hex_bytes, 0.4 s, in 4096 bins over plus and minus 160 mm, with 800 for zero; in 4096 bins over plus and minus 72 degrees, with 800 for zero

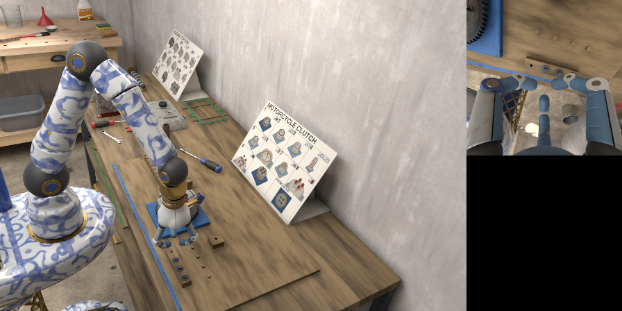R -109 816 760, 0 100 0, 24 0 -97, 26, tips 0 -21 132, 18 10 133, -18 11 133. Base. Camera 919, 4 56 83, 100 -7 0

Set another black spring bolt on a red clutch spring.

7FA8149DA8078096AFD13800800800800800800800800800800800800
